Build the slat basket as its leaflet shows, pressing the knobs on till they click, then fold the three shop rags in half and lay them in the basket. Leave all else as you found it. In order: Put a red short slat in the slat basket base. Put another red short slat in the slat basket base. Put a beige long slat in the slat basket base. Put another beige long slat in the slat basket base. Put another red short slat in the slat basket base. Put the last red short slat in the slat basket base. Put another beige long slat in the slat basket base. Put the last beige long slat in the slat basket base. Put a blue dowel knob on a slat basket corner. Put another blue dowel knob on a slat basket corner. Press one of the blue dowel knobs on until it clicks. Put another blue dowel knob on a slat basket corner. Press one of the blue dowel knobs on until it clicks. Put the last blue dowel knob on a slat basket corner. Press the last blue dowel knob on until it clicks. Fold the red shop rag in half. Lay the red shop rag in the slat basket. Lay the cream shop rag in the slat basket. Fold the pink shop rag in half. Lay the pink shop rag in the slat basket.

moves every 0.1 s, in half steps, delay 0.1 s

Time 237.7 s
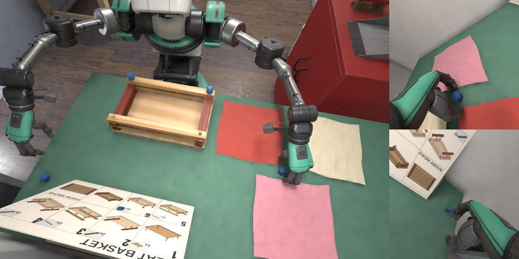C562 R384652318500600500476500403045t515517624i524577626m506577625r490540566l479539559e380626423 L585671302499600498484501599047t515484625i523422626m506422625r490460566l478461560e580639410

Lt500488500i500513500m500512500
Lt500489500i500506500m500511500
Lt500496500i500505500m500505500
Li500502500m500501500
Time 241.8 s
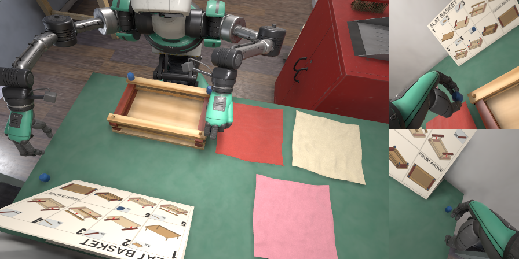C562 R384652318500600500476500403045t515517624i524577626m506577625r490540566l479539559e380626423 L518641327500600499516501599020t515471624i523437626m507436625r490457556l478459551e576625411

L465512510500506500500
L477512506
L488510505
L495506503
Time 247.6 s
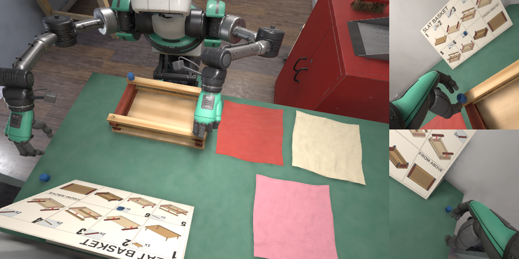C562 R384652318500600500476500403045t515517624i524577626m506577625r490540566l479539559e380626423 L512643329499600499519501598029t515475624i524431625m507431625r490460566l478461559e575625410

hold
hold
Lt500497500i500503500m500502501
Lt500495500i500505500m500504501
Lt500495500i500505500m500505500
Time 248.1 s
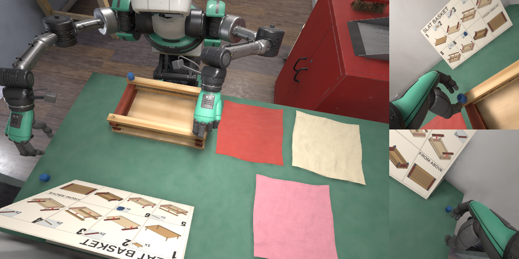C562 R384652318500600500476500403045t515517624i524577626m506577625r490540566l479539559e380626423 L511643330500600499519501598029t515475624i524431625m507431625r490460566l478461560e574625410

Lt500495500i500505500m500506500
Lt500496500i500505500m500506500
Lt500496500i500505500m500505500
Lt500496500i500506500m500506500
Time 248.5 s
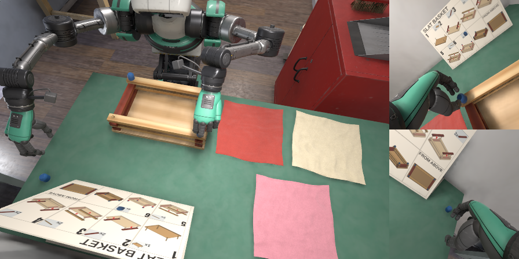C562 R384652318500600500476500403045t515517624i524577626m506577625r490540566l479539559e380626423 L511643330500600499519501598016t515469624i524438626m507438626r490460566l478461560e574625410

Lt500495500i500506500m500506500
Lt500495500i500506500m500506500
Lt500495500i500506500m500506500
Lt500495500i500505500
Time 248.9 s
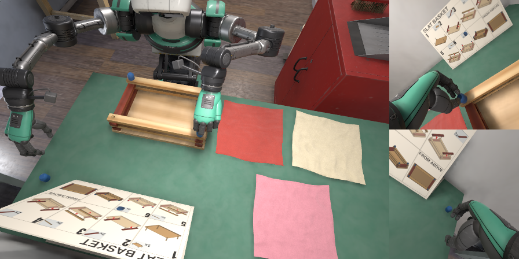C562 R384652318500600500476500403045t515517624i524577626m506577625r490540566l479539559e380626423 L511643330500600499519501598003t515463625i524445626m507445626r490460566l478461560e574625410

Lt499495500
Lt500494498i499504498m499503498
Lt500491496i498505497m499505497r500499498l501499498
Lt501490496r500500497l501499497
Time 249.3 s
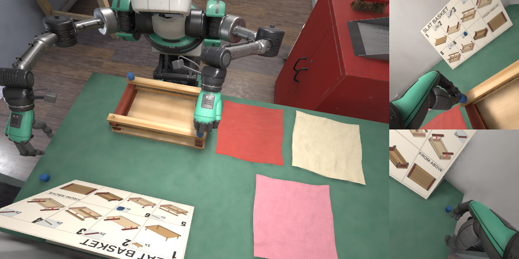C562 R384652318500600500476500403045t515517624i524577626m506577625r490540566l479539559e380626423 L511643330500600499519501598000t515459625i524449626m507449626r490460566l478461560e574625410

L500500500t500496499i500502499m500502499r500500497
L500502500i500502500r500500497l500500498
L500504500r500500497l500500498
L502506501
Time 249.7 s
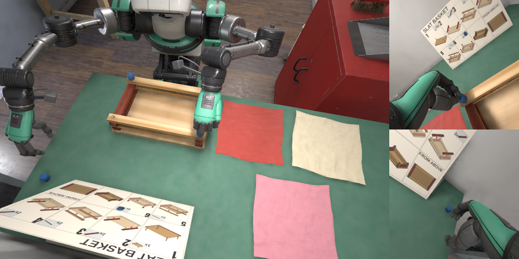C562 R384652318500600500476500403045t515517624i524577626m506577625r490540566l479539559e380626423 L511643329500600499519501598000t515458624i524449625m506450625r490460563l479460556e574625410

L502508501r500499498l500499499
L499508502
L499508502r500499500
L500508500
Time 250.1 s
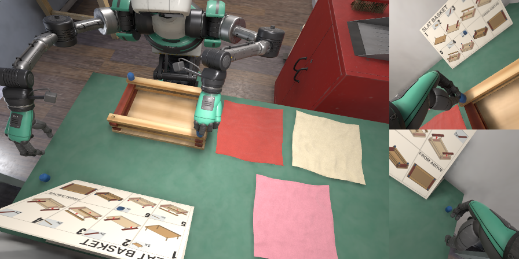C562 R384652318500600500476500403045t515517624i524577626m506577625r490540566l479539559e380626423 L512645330500600499519501598000t515458624i524450625m506450625r490459560l478460555e575625410

L500506500
hold
hold
hold
hold
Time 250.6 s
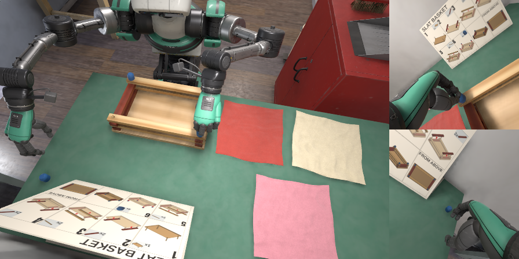C562 R384652318500600500476500403045t515517624i524577626m506577625r490540566l479539559e380626423 L511645329499600498519502598000t515458624i524450625m506450625r490459561l478459555e575626410

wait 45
L500508500
L500510500
L502514501
L502518501
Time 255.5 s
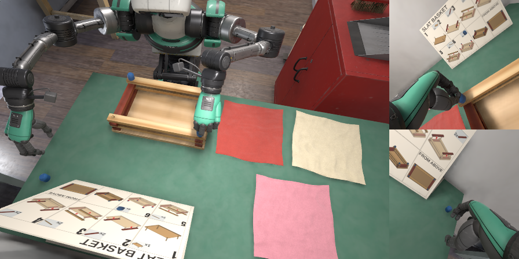C562 R384652319500600500476500403045t515517624i524577626m506577625r490540566l479539559e380626423 L511645330499600498519502598000t515458624i524451625m506450625r490459561l478459555e575626410

L502520501
L502524499
L502526499
Lt502487495i498505498m500505498
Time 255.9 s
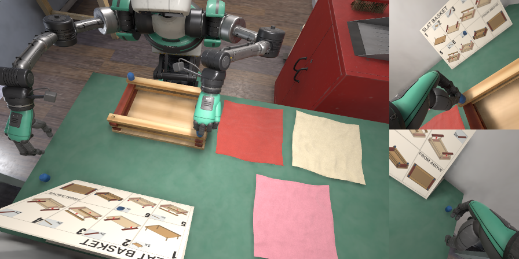C562 R384652319500600500476500403045t515517624i524577626m506577625r490540566l479539559e380626423 L511645330499600497519503598000t515459624i524451625m506450625r490459561l478459555e576626410

Lt505468484i496514493m498514492
L502526499t508454468i493523487m497522485r500500499l500500499
L504526499t508455468i493525486m496523485r500499497l500500498
Lt507459473i495523488m497520487l500499498
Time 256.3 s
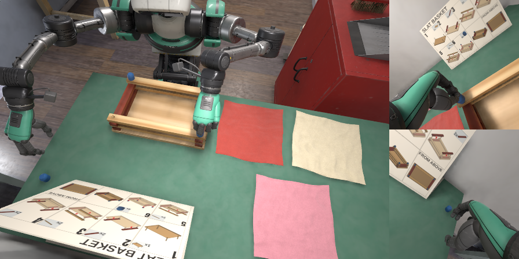C562 R384652319500600500476500403045t515517624i524577626m506577625r490540566l479539559e380626423 L511645330499600497519503598000t515457624i521450625m507452624r490459560l478459555e576626410

Lt504472485i496515493m498511493
L501522502t502483492i497508496m499506496r499500500l501500500
L501516502t502486494i498506497m499504497r499501502l501501501
L500508500t502480491i497509495m499508495r500501502l501501502
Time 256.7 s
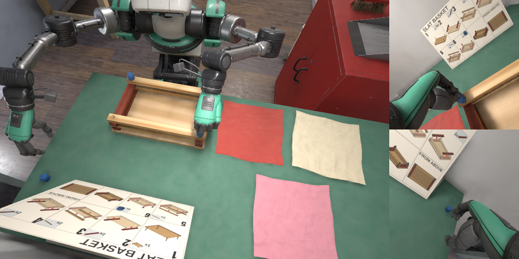C562 R384652319500600500476500403045t515517624i524577626m506577625r490540566l479539559e380626423 L512645330499600497519503598000t515455623i524451625m506452624r490458558l478459553e576627410

L500498500t504470484i495515492m499513492
L500490500t503478489i496510495m499508495r500500502l500500502
L499482502t500493497i498503498m499501499r500502503l500500502
L499484502t500511501i499492500m501489501r500502504l500500503
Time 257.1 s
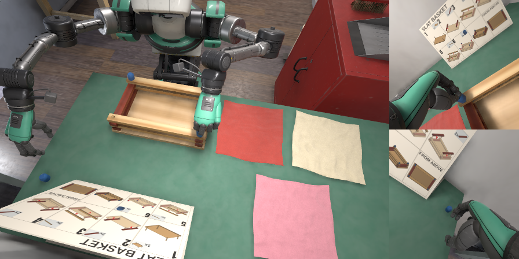C562 R384652318500600500476500403045t515517624i524577626m506577625r490540566l479539559e380626423 L512645329499600499519501598000t516453623i525451625m506452624r490459560l479460555e575626410

L500492500t500508502i500497500m502494502l500500502
Lt500512502i501492501m501490502r500500502l500500502
Lt500509501i500492501m500493501r500500502
hold
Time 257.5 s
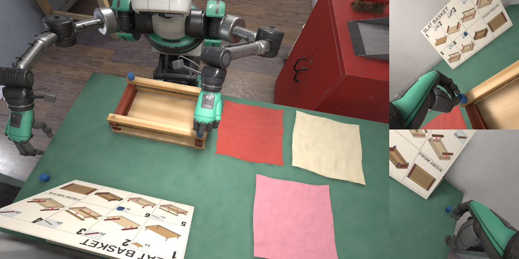C562 R384652318500600500476500403045t515517624i524577626m506577625r490540566l479539559e380626423 L511643329499600499519501598003t515462624i524444625m506444625r490461564l478460558e574625410

L501500502r500499501l500501501
Ll501501501
Lt500502500i500499500m500498500
Lt500503500i500497500m500497500
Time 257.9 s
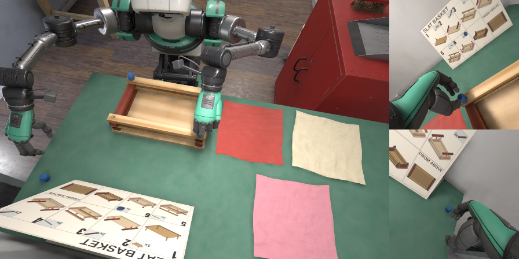C562 R384652318500600500476500403045t515517624i524577626m506577625r490540566l479539559e380626423 L512643330499600499519501598015t515468624i524438626m506438626r490460566l478461559e574625410

Lm500497500
Lt500502500
Lt500502500i500499500m500498500
Lt500504500i500497500m500497500
Lt500503500
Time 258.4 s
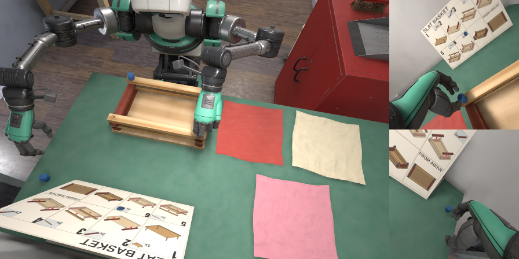C562 R384652318500600500476500403045t515517624i524577626m506577625r490540566l479539559e380626423 L512643330499600499519501598022t515471624i524435626m506435626r490460566l479461559e574625410

hold
Lt500502500i500499500m500498500
Lt500503500i500497500m500497500
hold
hold
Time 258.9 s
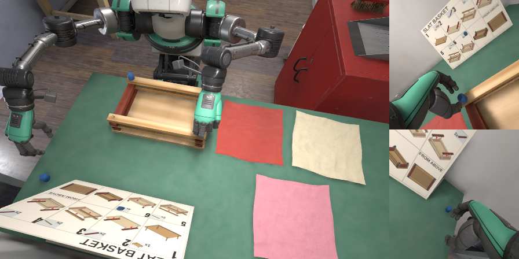C562 R384652318500600500476500403045t515517624i524577626m506577625r490540566l479539559e380626423 L512643330499600499519501598029t515475624i524431626m506431626r490460566l479461559e574625410

hold
L500504500
L500510500
L500516500
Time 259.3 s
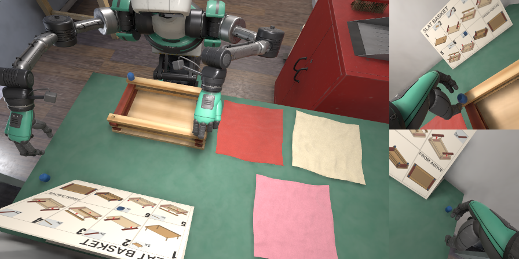C562 R384652318500600500476500403045t515517624i524577626m506577625r490540566l479539559e380626423 L512643329499600499519501598033t515477624i524429626m506430626r490460566l479461559e575625410

L499520502
L499522502
L499522502
L500518500
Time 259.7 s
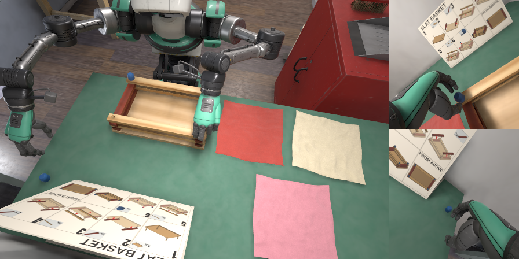C562 R384652318500600500476500403045t515517624i524577626m506577625r490540566l479539559e380626423 L511648330500600499519501598033t515477624i524429626m506430626r490460566l479461559e576627410

L502512501
L502506501
hold
hold
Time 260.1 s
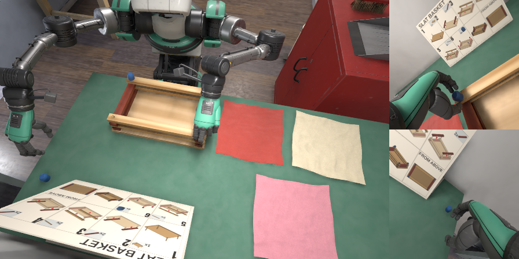C562 R384652318500600500476500403045t515517624i524577626m506577625r490540566l479539559e380626423 L512650330499600499519501598033t515477624i524429626m506430626r490460566l479461559e576628410

hold
Lt500495500i500507500m500506500
hold
Lt500495500i500507499m500506499
Lt500496500i500502499m500504499
Lt500499500i500503499m500501499
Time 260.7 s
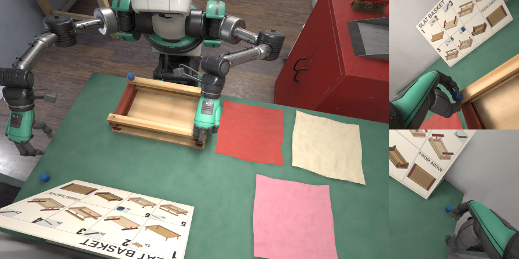C562 R384652318500600500476500403045t515517624i524577626m506577625r490540566l479539559e380626423 L512650329499600499519501598023t515472624i524434626m506435626r490460566l479461559e576628410

Lt500496499i499505499m500502499r500500498l500500499
L499498502t500497499r500500497l500500497
hold
Lr500500497l500500498
Lt501497499r500499498l500499498
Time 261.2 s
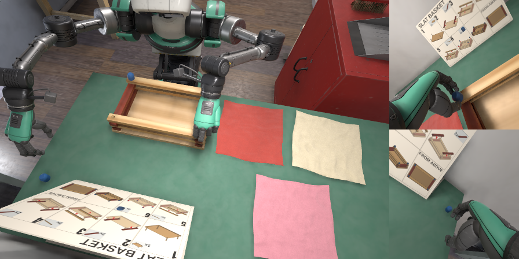C562 R384652318500600500476500403045t515517624i524577626m506577625r490540566l479539559e380626423 L512650329500600499519501598021t515471624i524436626m506436625r490460563l479461556e576628410

hold
Lr500499499
L499496502
L499494502
L499492502m500503499r499500499
L501492502
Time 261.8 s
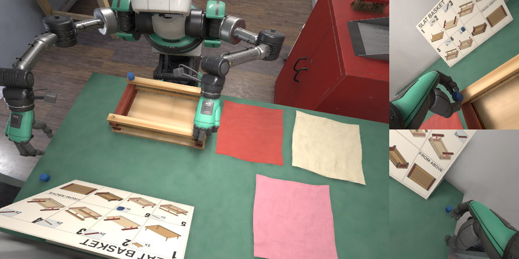C562 R384652318500600500476500403045t515517624i524577626m506577625r490540566l479539559e380626423 L512650329500600499519501598021t515471624i524436626m506436625r490459561l479460555e576628410

L501492502t501496499l500500499
L501492502
L499492502r500499499
Li500505499
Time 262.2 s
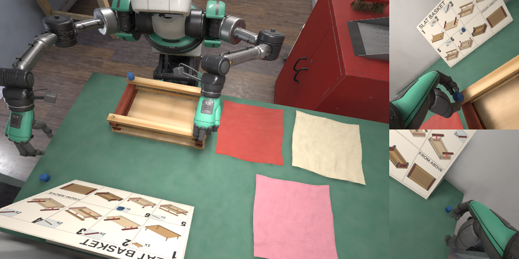C562 R384652318500600500476500403045t515517624i524577626m506577625r490540566l479539559e380626423 L512649329500600499519501598020t515471624i524435626m506436625r490459560l478459554e576628410

hold
Lr500500499
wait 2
L501498502t500498500i499502500m500501500
Lt500501500i500499500m500499500
hold
Lt500502500i500499500m500498500
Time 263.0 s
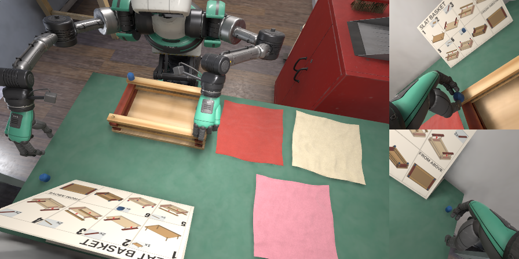C562 R384652318500600500476500403045t515517624i524577626m506577625r490540566l479539559e380626423 L512648329500600499519501598021t515471624i524435626m506435625r490459559l478460554e576628410

Lt500502500i500499500
Lt500501500
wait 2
Lt500502500i500497500m500497500
hold
Lt500503500i500495499m500497500r500500502l500500501
Li499497499m500498500l500500502
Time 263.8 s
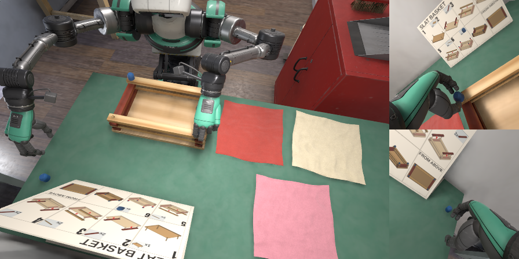C562 R384652318500600500476500403045t515517624i524577626m506577625r490540566l479539559e380626423 L512648330500600499519501598028t515474624i525431626m506432625r490459559l478460554e576628410

Lt500502501i499499500
Lr500500502l500500502
Lt500504500i500498500m500497500r500500502
Lr500500502l500500502
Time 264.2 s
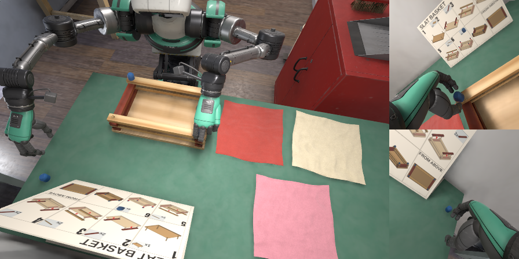C562 R384652318500600500476500403045t515517624i524577626m506577625r490540566l479539559e380626423 L512648330499600499519501598032t515477625i524429626m506430625r490459562l478460556e576628410

Lt500503500m500497500r500500502
Lr500500502
Lt500503500i500497500m500497500l501500501
Lm500497500r500501501
Lr500501501l501501501
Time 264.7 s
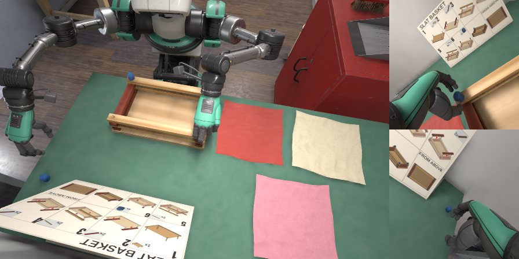C562 R384652318500600500476500403045t515517624i524577626m506577625r490540566l479539559e380626423 L512648330499600499519501598040t515481624i524426625m506426625r490459564l478460558e576628410

hold
L500496500r500500501e500494500
L500488500l500501501e496490501
L499478502e496490501
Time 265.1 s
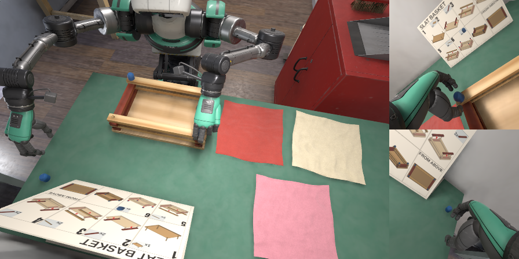C562 R384652318500600500476500403045t515517624i524577626m506577625r490540566l479539559e380626423 L512648329500600499519501598044t515482624i524424625m506424625r490460566l479461559e576628410

L501468502e495486503
L508462507
L519458514
L528462523
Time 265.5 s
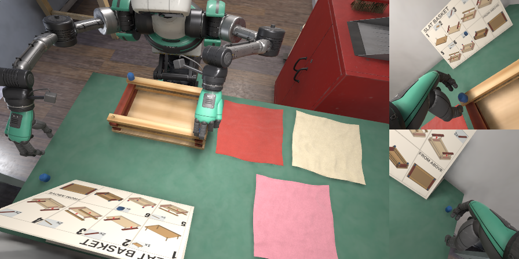C562 R384652318500600500476500403045t515517624i524577626m506577625r490540566l479539559e380626423 L513641330500600499519501598044t515482624i524424625m506424625r490459566l478461560e575625410

L534466527
L532472525
L524480518
L514488510
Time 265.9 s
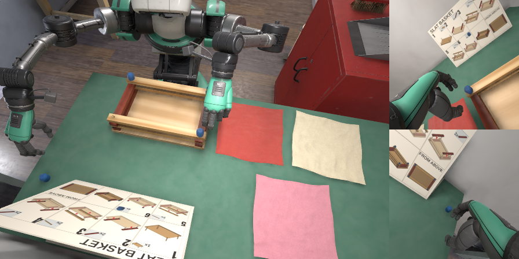C562 R384652318500600500476500403045t515517624i524577626m506577625r490540566l479539559e380626423 L519635335499600499519502598044t515482624i524424625m506424625r490459566l478461560e579624414

hold
L501498502
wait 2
B502500500
L500500500 B507500500
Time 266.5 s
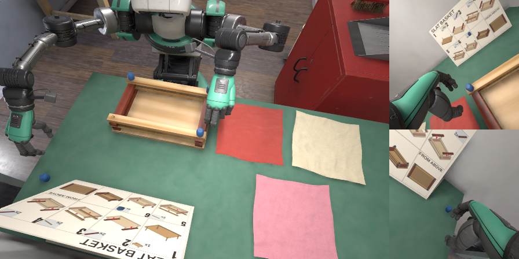C562 R384652318500600500476500403045t515517624i524577626m506577625r490540566l479539559e380626423 L520634336499600499519501598044t515482624i524424625m506424625r490459566l478461560e580624415

B515500500
B522500500
B525500500
B525500500
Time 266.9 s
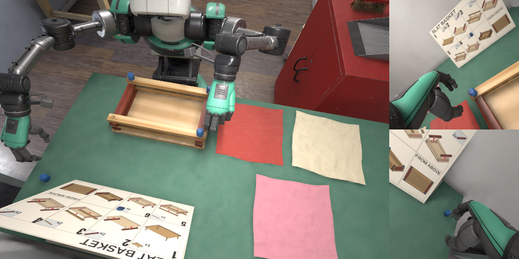C562 R383652312500600500476500403045t515517624i524577626m506577625r490540566l479539559e379626418 L520634330499600499519501598044t515482624i524424625m506424625r490459566l478461560e579624410

B522500500
B516500500
B508500500
hold
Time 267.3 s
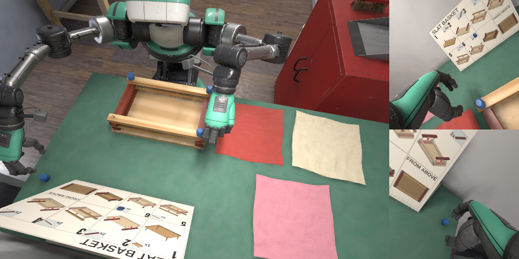C562 R382652303500600501476501403045t515517624i524577626m506577625r490540566l479539559e378626409 L519634321500600499519501598044t515482624i524424625m506424625r490459566l478461560e579624400

hold
hold
hold
hold
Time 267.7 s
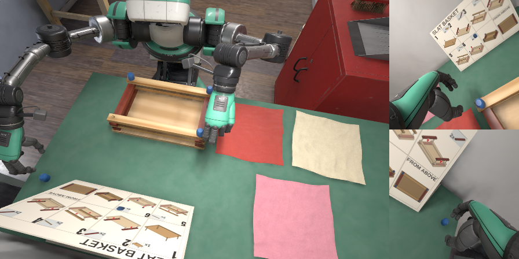C562 R383651304500600500476500403045t515517624i524577626m506577625r490540566l479539559e378626409 L519634321499600499519501598044t515482624i524424625m506424625r490459566l478461560e578624400

hold
hold
hold
hold
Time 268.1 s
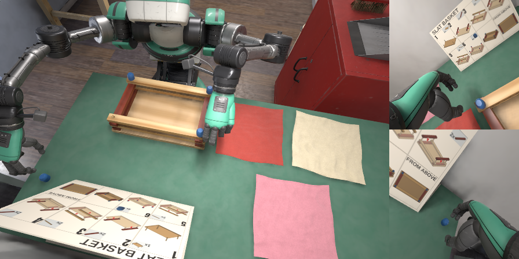C562 R382652303500600500476500403045t515517624i524577626m506577625r490540566l479539559e378626408 L519634321499600499519501598044t515482624i524424625m506424625r490459566l478461560e578624400

R499504498
R497508495
R495514488
R493520483
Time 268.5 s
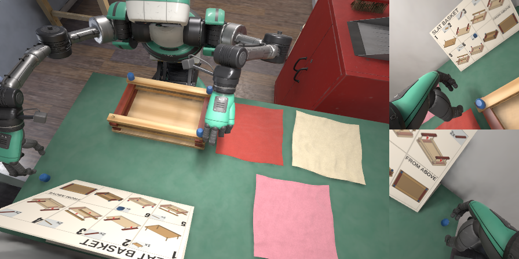C562 R382653303500600500476500403045t515517624i524577626m506577625r490540566l479539559e378626408 L519634321500600499519501598044t515482624i524424625m506424625r490459566l478461560e578624400

R491526481
R494528479
R491526481500498500500
R493522481
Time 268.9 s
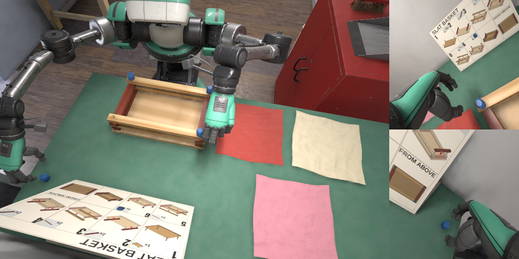C562 R380659298500600501476501403045t515517624i524577626m506577625r490540566l479539559e381629405 L519634321500600499519501598044t515482624i524424625m506424625r490459566l478461560e578624400

R494518486500500500500
R497512491
hold
R500500500500500500500
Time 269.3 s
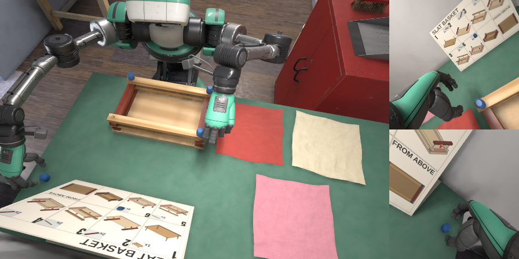C562 R379662296501600501477501403045t515517624i524577626m506577625r490540566l479539559e385631402 L519634321500600499519501598044t515482624i524424625m506424625r490459566l478461560e578624400

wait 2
R500502500
R500504500
R500508500
R500512500
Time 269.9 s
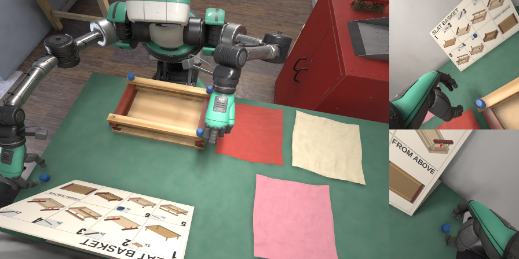C562 R379663295501600501477501403045t515517624i524577626m506577625r490540566l479539559e385631402 L519634321499600499519501598044t515482624i524424625m506424625r490459566l478461560e578624400

R498518499
R498520499
R498520499
R498518501
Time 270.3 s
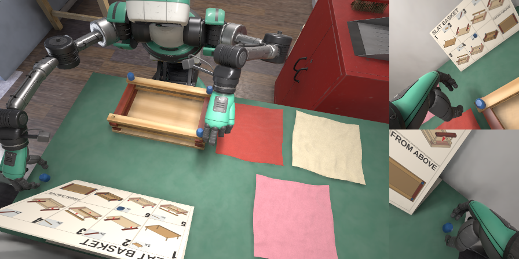C562 R379666295501600501477501403045t515517624i524577626m506577625r490540566l479539559e384633402 L519634321499600499519501598044t515482624i524424625m506424625r490459566l478461560e578624400

R498516501
R500514500
R501510498
R500508500
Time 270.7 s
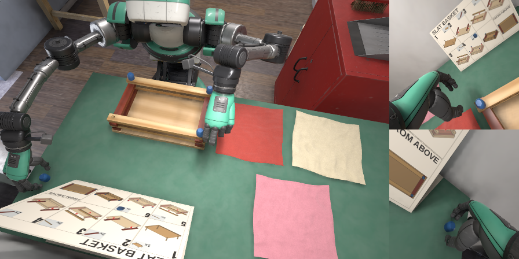C562 R379670295501600501477501403045t515517624i524577626m506577625r490540566l479539559e383634402 L519634321500600499519501598044t515482624i524424625m506424625r490459566l478461560e578624400

hold
hold
hold
Rt500503500i500496500m500498500
Rt500508500i500491500m500492500
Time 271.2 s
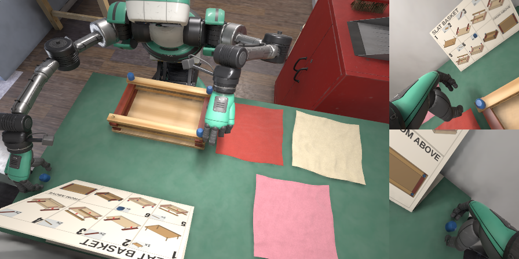C562 R379671295501600501477501403045t515517624i524577626m506577625r490540566l479539559e383635402 L519634321500600499519501598044t515482624i524424625m506424625r490459566l478461560e578624400

Rt500512500i500487500m500488500
Rt500511500i500494500m500488500
Rt500505500i500494499m500495500
Rt500502500i500497500m500496500
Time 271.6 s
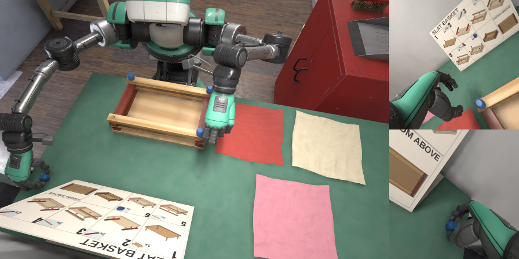C562 R379671295501600501477501403023t515527624i524565626m506566625r490540566l479539559e383635402 L519634321500600499519501598044t515482624i524424625m506424625r490459566l478461560e578624400

Rm500499500
Rt501506498i499497499m500497499r500501498l500500499
Rt501510497i499495498m500496498r500500497l500500497
Rt501510497l501500497
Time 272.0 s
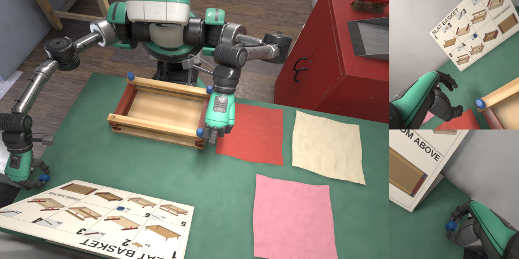C562 R379671295501600501477501403021t515528624i524564626m507564625r490540566l479539559e383635402 L519634321499600499519501598044t515482624i524424625m506424625r490459566l478461560e578624400

Rt501510497i499494498m499495498r500500497
Rt501510498i499494499r500500497l501501497
hold
Rr500500497l500500498
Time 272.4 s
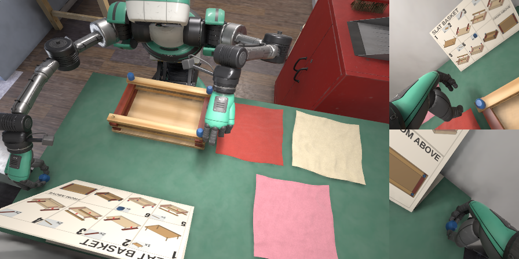C562 R379671295501600501477501403019t515530624i524563625m506563625r491540562l480539556e383635402 L519634321499600499519501598044t515482624i524424625m506424625r490459566l478461560e578624400

Rr499500497l500500498
hold
R502494501
R501488502t500510497r500501498l500501499
